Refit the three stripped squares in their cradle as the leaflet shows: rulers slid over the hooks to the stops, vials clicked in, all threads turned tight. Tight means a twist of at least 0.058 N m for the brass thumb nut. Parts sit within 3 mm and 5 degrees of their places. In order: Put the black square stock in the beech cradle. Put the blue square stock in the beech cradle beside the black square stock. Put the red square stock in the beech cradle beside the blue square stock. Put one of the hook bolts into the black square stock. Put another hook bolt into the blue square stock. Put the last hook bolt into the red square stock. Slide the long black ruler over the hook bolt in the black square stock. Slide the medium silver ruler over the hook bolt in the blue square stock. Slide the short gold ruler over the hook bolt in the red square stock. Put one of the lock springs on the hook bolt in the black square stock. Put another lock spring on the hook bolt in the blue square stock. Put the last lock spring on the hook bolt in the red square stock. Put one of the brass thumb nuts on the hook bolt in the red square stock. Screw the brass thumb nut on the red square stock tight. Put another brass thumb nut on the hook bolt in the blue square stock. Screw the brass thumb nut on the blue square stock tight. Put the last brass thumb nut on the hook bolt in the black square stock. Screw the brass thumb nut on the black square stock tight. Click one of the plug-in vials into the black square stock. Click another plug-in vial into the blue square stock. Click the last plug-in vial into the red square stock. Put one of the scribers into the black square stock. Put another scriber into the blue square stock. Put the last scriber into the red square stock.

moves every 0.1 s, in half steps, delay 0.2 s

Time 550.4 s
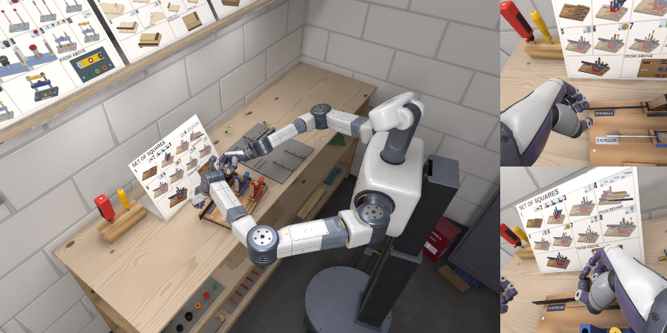C544 R467778528447556436425506566002t518534606i519558607m506545565r489543557l478542552e582742584 L454773487526591533596476490018t515469624i521436625m504437625r488436622l473434610e510722397

hold
Rt500504498r500499500
hold
Ri500496499
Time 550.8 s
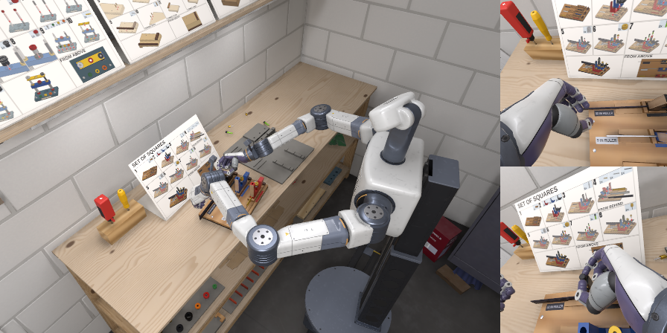C544 R467779528447555435425506566002t518534606i519557607m506545565r490542557l478542552e581741584 L455773487526591533596476490018t515469624i521436625m504437625r488436622l473434610e510722398

Rt500502499i500498499
R500502500t500500501i501500500r500501500
Rt500498500i500502500
Rt500496500i500504500
Rt500494500i499507500m500499502r500499502l500500501
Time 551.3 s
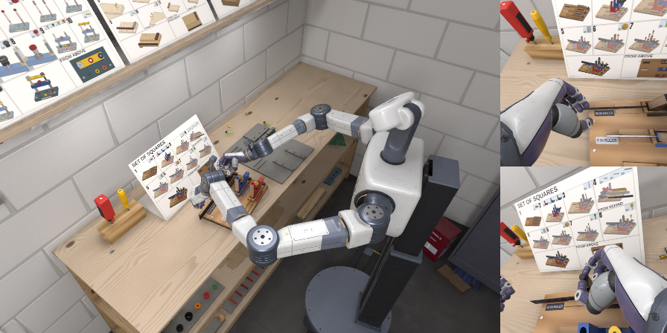C544 R467779528447555436425506566003t518533607i519558607m506545565r490543558l478542552e581741584 L455773487526591533596476490018t515469624i521436625m504437625r488436622l473434610e510722398

Rt499494500i498508500m500499505r500498504l501498503
Rt499497500i498507501m500499507r500500504l500499502
Rt499500500i499502501m500500506r500499505l501498503
R500494500t500502500i500499500m500500504r500499504l501498503
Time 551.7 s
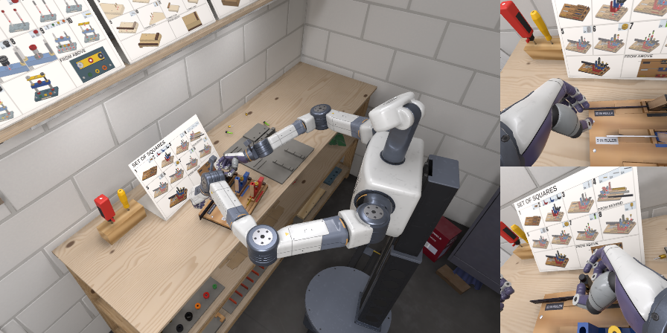C544 R467779528447555436425506566013t517527606i517567607m506543570r490541561l478540555e581741584 L454773487526591533596476490018t515469624i521436625m504437625r488436622l473434610e510722398

R500486500i500498500r500499503l501499503
R500480500
R500478500m500500501r500500501l500500501
R505482493l500500501
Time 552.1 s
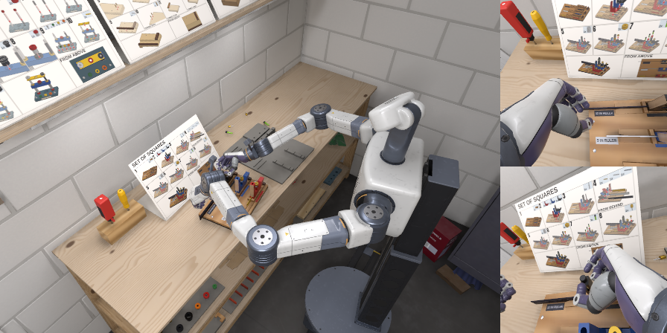C544 R467777528447555436425506566011t517528606i517566608m506543573r490541565l479539558e581740584 L455773487526591533596476490018t515469624i521436625m504437625r488436622l473434610e510722397

R518490479
R523502476
R515512485
R505516497
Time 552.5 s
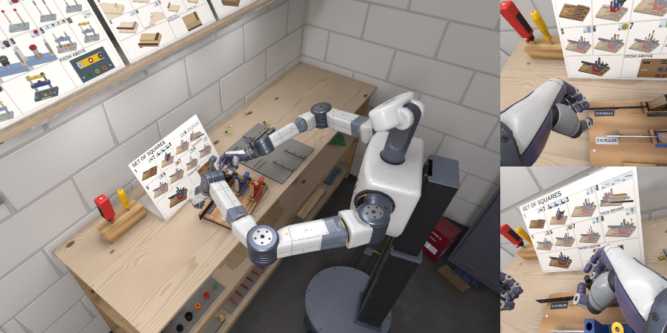C544 R469775525447555436425506566011t517529606i517566608m506543574r490540566l478539559e582740585 L454773487526591533596476490018t515469624i521436625m504437625r488436622l473434610e510722397

R500520500
R500524500
R500528500
R500530500499500496500i499502502
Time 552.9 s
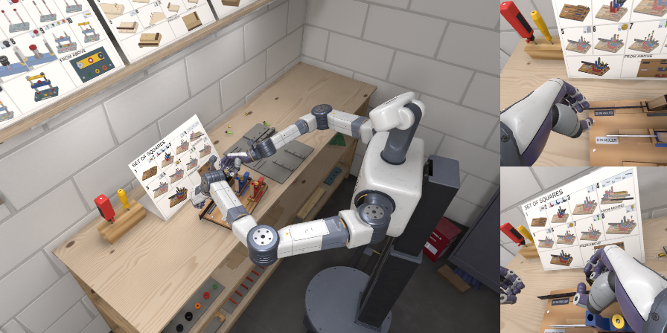C544 R470776525447555436425504566010t517529606i518564606m506543574r490540566l478539559e583742585 L455773487526591533597476490018t515469624i521436625m504437625r488436622l473434610e510722398

R500532500
R500534500i498503503
Ri498504504
Ri497504504
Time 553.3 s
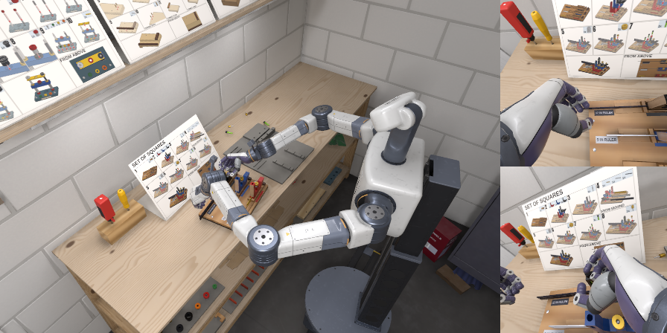C544 R470777525446555436425504566010t517529606i519563605m506543574r490540566l478539559e583743584 L455773487526591533597476490018t515469624i521436625m504437625r488436622l473434610e510722398

Ri497505505
hold
R500530498i496505505
R500522498
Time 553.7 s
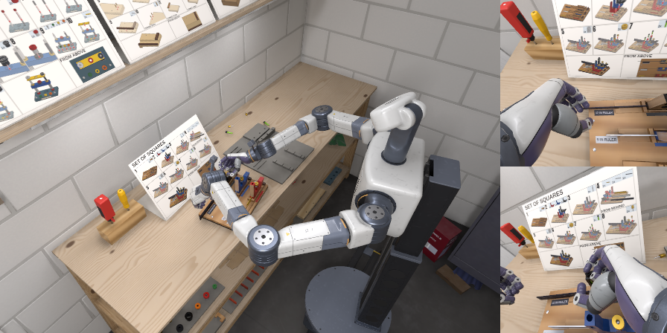C544 R470776525446555436425503566010t517529606i519565607m506543574r490540566l478539559e583743584 L455772487526591533597476490018t515469624i521436625m504437625r488436622l473434610e510722398

R500512498
R500504500i496504504e497486504
R498496502t500501500i499501501
R485496513i500498499
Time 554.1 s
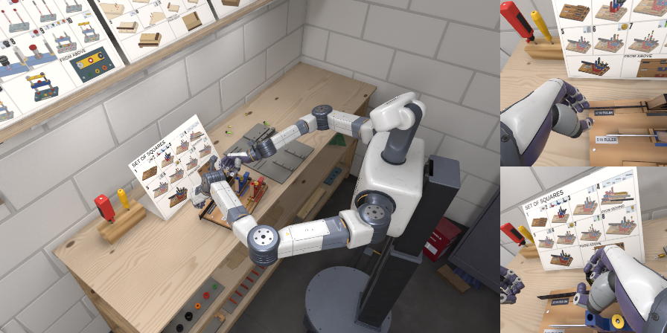C544 R470776525447555436425504566011t517529606i517566609m506543574r490540566l478539559e583742585 L455773487526591533597476490018t515469624i521436625m504437625r488436622l473434610e510722398

R474498521
R476506520
R488512508i500499499
R498518502
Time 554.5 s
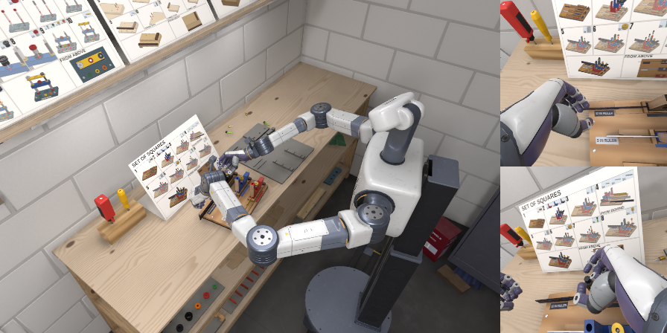C544 R466776528448556435425506566009t517530606i517565609m506543574r490540566l478539559e581739584 L454773487526591533596476490018t515469624i521436625m504437625r488436622l473434610e510722397

R500518498
hold
R500506500
hold
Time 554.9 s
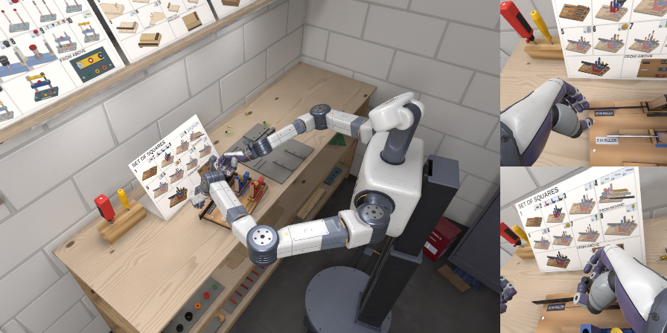C544 R466779528448556435425506566009t517530606i518565608m506543574r490540566l478539559e581741584 L455773487526591533596476490018t515469624i521436625m504437625r488436622l473434610e510722397

Rt500504500i500495500
hold
Rt500504500i501495500
Ri501495500
Rt500501500i501495500
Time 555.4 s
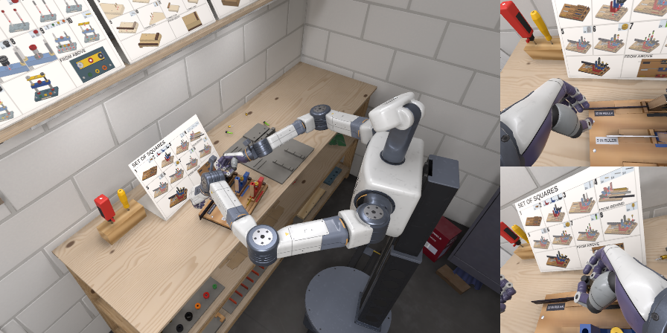C544 R466779528448555435425506566004t517533607i518560608m506543574r490540566l478539559e581741584 L455773487526591533596476490018t515469624i521436625m504437625r488436622l473434610e510722397

Rt500498499i500499499
Rt500501498i500499498m500500498r500500498l501501499
Rm500500497r500500497l501501498
Rt500504499i500498499m500500497r500500497
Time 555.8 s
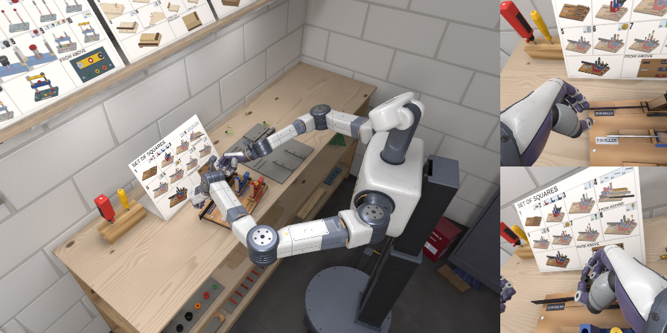C544 R466779528448555435425506566003t517532607i519558608m506543574r490540566l478539559e581741584 L455773487526591533596476490018t515469624i521436625m504437625r488436622l473434610e510722397

R500496500m500500497r500500497l500500498
R502492500m500500497r500501498
Rt501502499l500501498
R500494500
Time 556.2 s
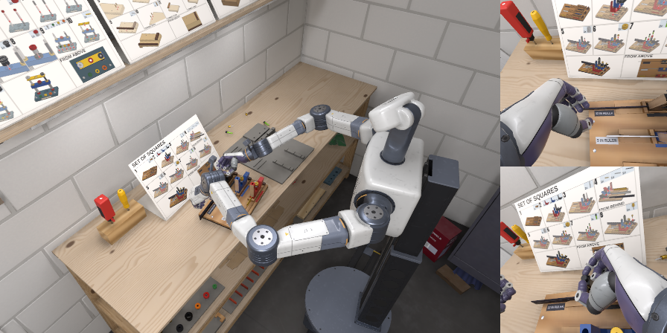C544 R466779528448556435425506566002t517533606i518558608m507543570r490541562l479540556e581741584 L454773487526591533596476490018t515469624i521436625m504437625r488436622l473434610e510722397

hold
hold
Ri500498500r500500499
hold
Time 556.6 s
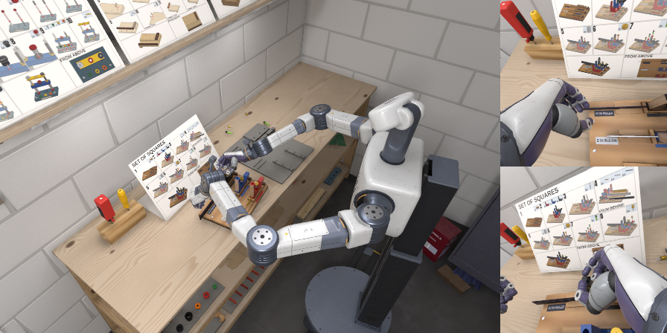C544 R466777528448555435425506566001t518534606i519557607m507543569r490541561l479541555e581741584 L455773487526591533596476490018t515469624i521436625m504437625r488436622l473434610e510722397

hold
R500504500i501497499
Rt499502500
R500504500
Ri500498499
hold
hold
R500506500
R500510500
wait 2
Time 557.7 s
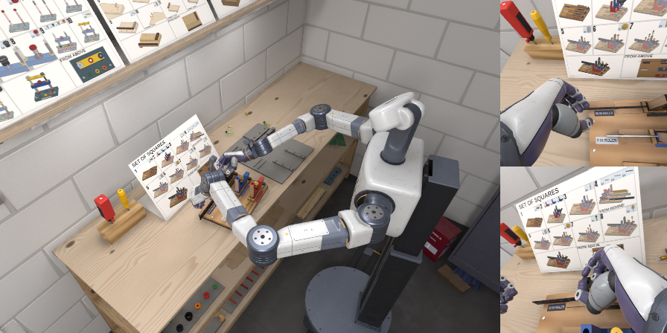C544 R466778528448555435425506566000t518534606i519556608m507543569r490541560l479541555e581741584 L455773487526591533596476490018t515469624i521436625m504437625r488436622l473434610e510722397

hold
Rt500501500i500499500
Rt499500500i500499500
Rt500498500i500502500
Rt500495501i500505500
Rt499491502i499511500m500500501r500500501l500500501
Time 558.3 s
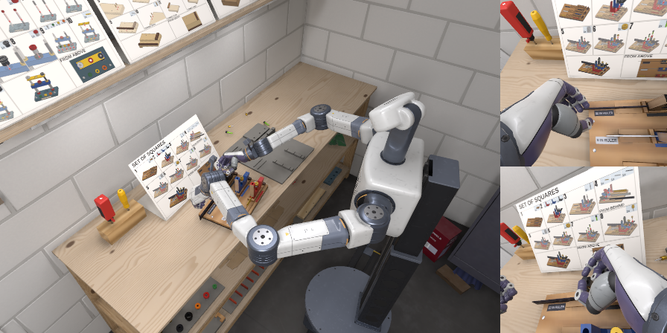C544 R466778528448555435425506566001t518534606i519557608m507543569r490541560l479541555e581741584 L455773487526591533596476490018t515469624i521436625m504437625r488436622l473434610e510722398

Rt498491502i498511500m500500503r500500502l500500502
Rt499497499i499506500m500500504
Rt500501499i500501500m500500504r500500502l500500502
R500494500i500499500r500500502
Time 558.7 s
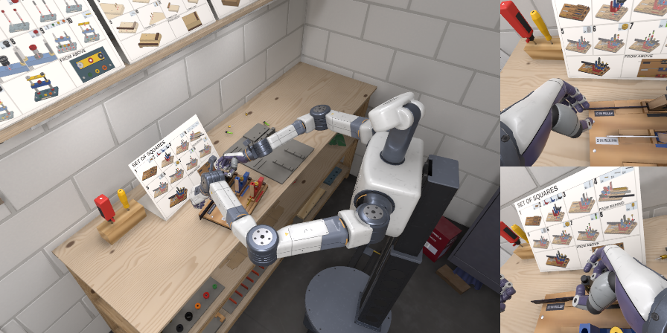C544 R466779528448556435425506566016t517524608i517568608m507543571r490541562l478540556e581742584 L454773487526591533596476490018t515469624i521436625m504437625r488436622l473434610e510722397

R500488500r500500502l500500502
R500480500r500500502e495482503
R500474500l500499501
R500476500r500499501
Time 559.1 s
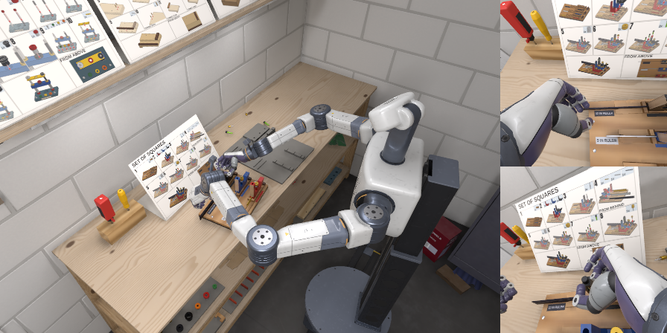C544 R466777528448555435425506566014t517526607i517567608m507543574r490541565l478540558e581740584 L454773487526591533596476490018t515469624i521436625m504437625r488436622l473434610e510722397

Rr500499501
R500496500l501499501
hold
hold
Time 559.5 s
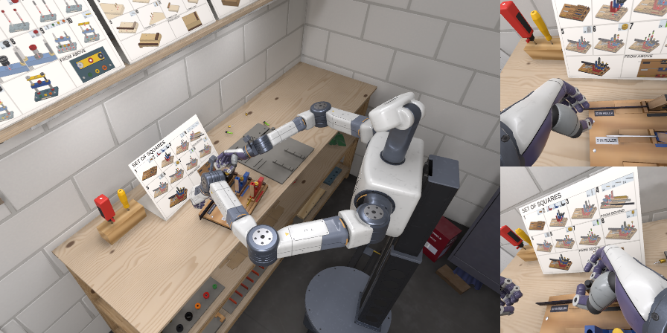C544 R466774528448555435425506566013t517527607i517567608m507543574r490540566l479539560e581738585 L455773487526591533596476490018t515469624i521436625m504437625r488436622l473434610e510722397

hold
hold
R500498500
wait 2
R512480514502504498500
R525460529505508497500
R543440551507512493500
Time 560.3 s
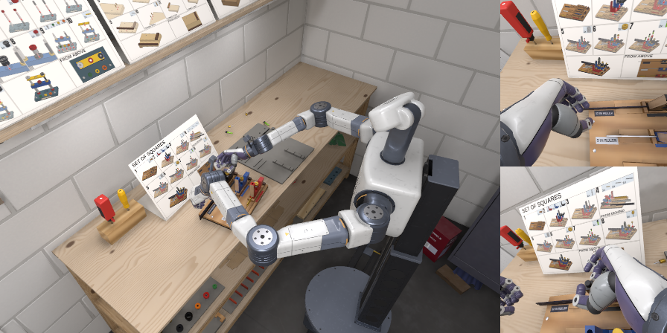C544 R467773529447556436426506567013t517527607i517567608m507543574r490540566l479539560e581737585 L454773487526591533596476490018t515469624i521436625m504437625r488436622l473434610e510722397

R559436564508516491500e547446544
R567436576510518490500e560442548
R571440579510520488500e561446542
R568442580509520485500e560450536
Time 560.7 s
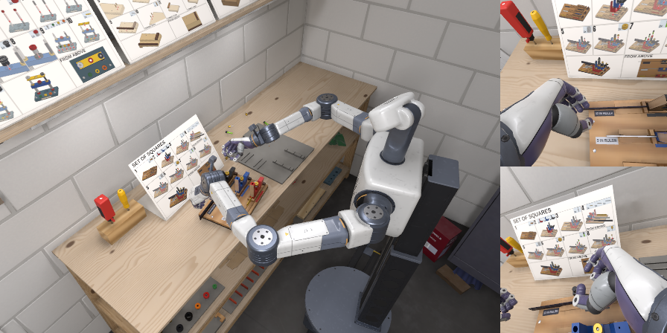C544 R477761541444562445433506574014t517527607i517567608m507543574r490540566l479539560e590728593 L455773487526591533596476490018t515469624i521436625m504437625r488436622l473434610e510722397

R570442581509520485500e563456532
R570446581509520485500e565458531
R572448583509520487500e568462525
R571450585509520485500e565462521
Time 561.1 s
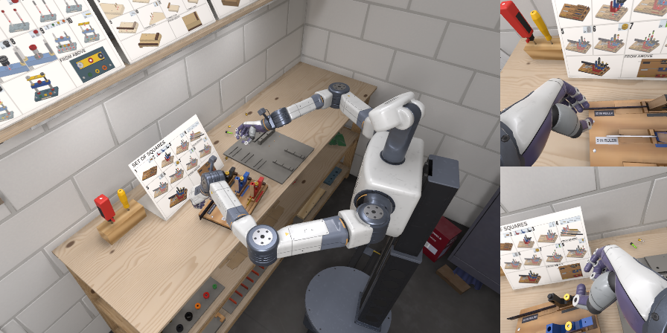C544 R490750556443570457445506583014t517527607i517567608m507543574r490540566l479539560e603720600 L454773487526591533596476490018t515469624i521436625m504437625r488436622l473434610e510722397

R571454585509520485500
R568460580509520485500
R563468575507520487500
R548484558504514489500
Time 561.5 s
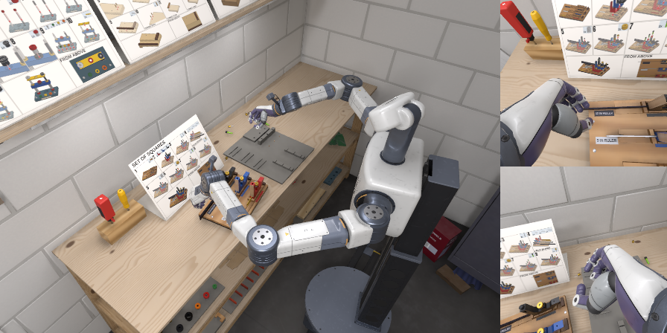C544 R504741573444577469457506590014t517527607i517567608m507543574r490540566l479539560e615714604 L455773487526591533596476490018t515469624i521436625m504437625r488436622l473434610e510722397

R533498541503510493500
R517506519
R505504507500502498500
hold
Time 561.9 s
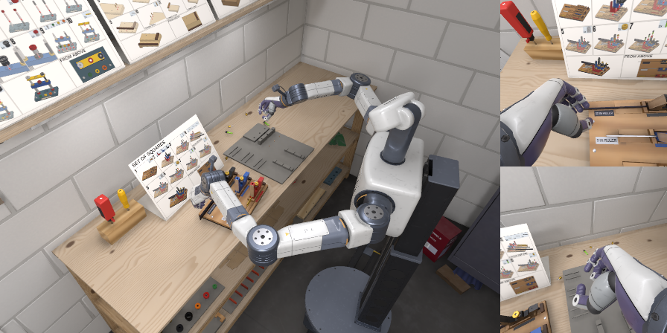C544 R512740582446580475464506593014t517527607i517567608m507543574r490540566l479539560e622713605 L455773487526591533596476490018t515469624i521436625m504437625r488436622l473434610e510722397

hold
hold
B500499503
B500496510
B498493521
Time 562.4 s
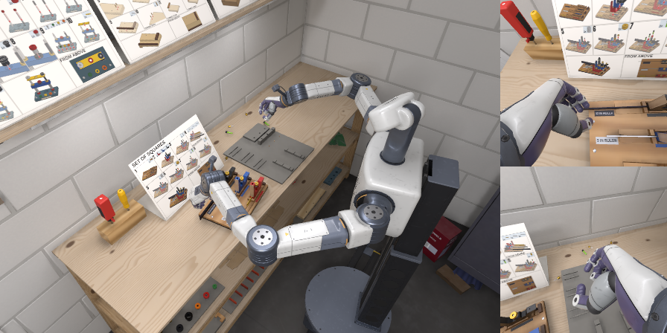C544 R512740582447581475465506593014t517527607i517567608m507543574r490540566l479539560e621713605 L454773487526591533596476490018t515469624i521436625m504437625r488436622l473434610e510722397

B496489534
B496485545
B495482554
B492479563
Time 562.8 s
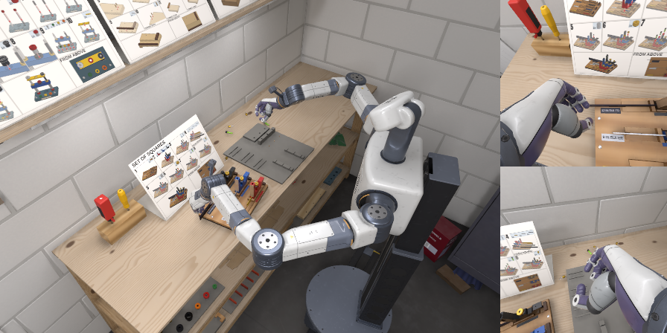C544 R505740576449581471458506590014t517527607i517567608m507543574r490540566l479539560e611713607 L455773477524591535597476497018t515469624i521436625m504437625r488436622l473434610e519722391

B490477570
B488476575
B487476578
B485475581
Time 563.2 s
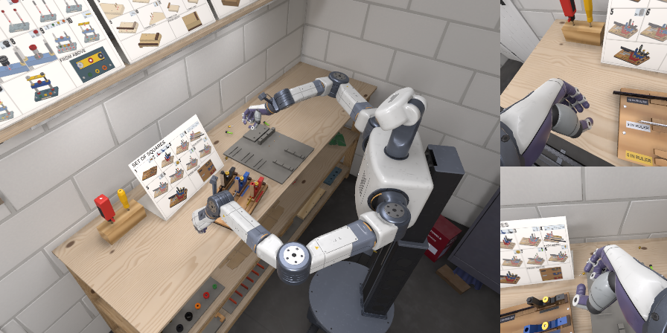C544 R492740558455581461441506581014t517527607i517567608m507543574r490540566l479539560e590713608 L461773452517591538596476516018t515469624i521436625m504437625r488436622l473434610e542722378

B483476581
B482478579
B482480575
B482482571
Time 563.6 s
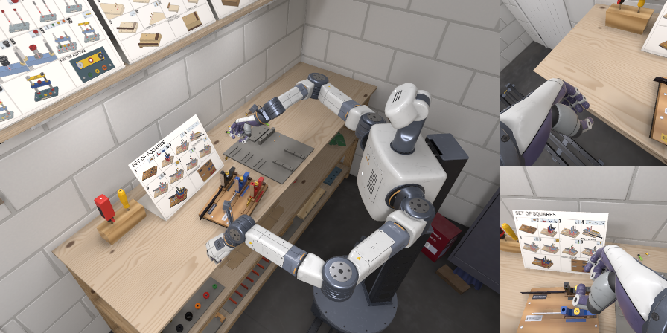C544 R483740532466581452424506565014t517527607i517567608m507543574r490540566l479539560e566713603 L478773421507591541589476538018t515469624i521436625m504437625r488436622l473434610e574722368

B484485563
B486489554
B487491546
B490493535
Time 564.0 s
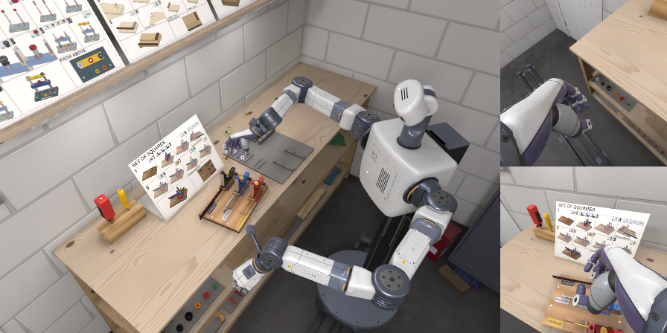C544 R483740507476581446413506549014t517527607i517567608m507543574r490540566l479539560e551713594 L500773398499591542580476555018t515469624i521436625m504437625r488436622l473434610e603722364

B493496523
B497499511
hold
hold
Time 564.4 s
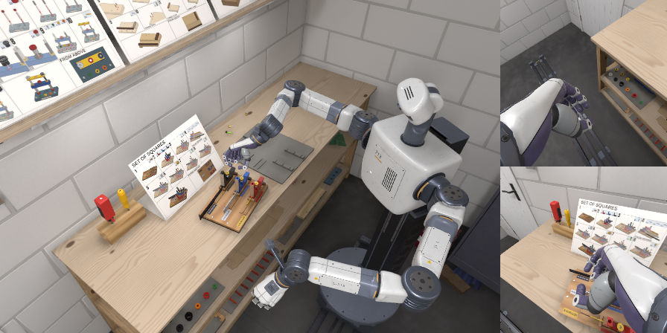C544 R485740495481581444409506540014t517527607i517567608m507543574r490540566l479539560e546713589 L512773388495591542575476562018t515469624i521436625m504437625r488436622l473434610e615722364

hold
hold
hold
hold
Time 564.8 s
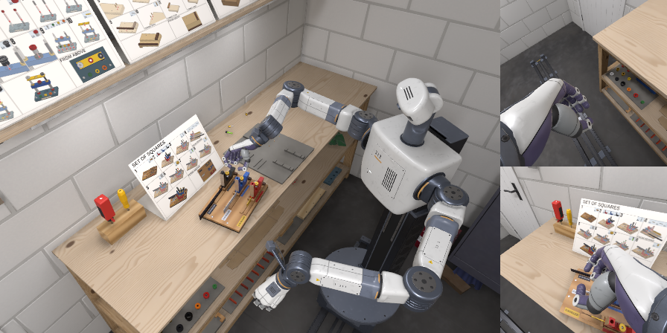C544 R484740495481581444409506540014t517527607i517567608m507543574r490540566l479539560e546713589 L512773387495591542575476562018t515469624i521436625m504437625r488436622l473434610e614722364

hold
hold
R500506500 L500506500
R500516500e500516500 L500516500e500516500
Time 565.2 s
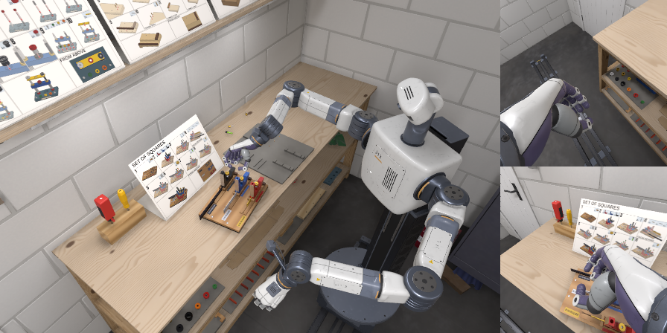C544 R484740495481581444409506540014t517527607i517567608m507543574r490540566l479539560e546713589 L512773387495591542575476562018t515469624i521436625m504437625r488436622l473434610e615722364

R500532500e500534500 L500532500e500534500
R500548500e500548500 L500548500e500548500
R498556500e500550500 L498558500e500552500
R500556500e500550500 L500558500e500552500
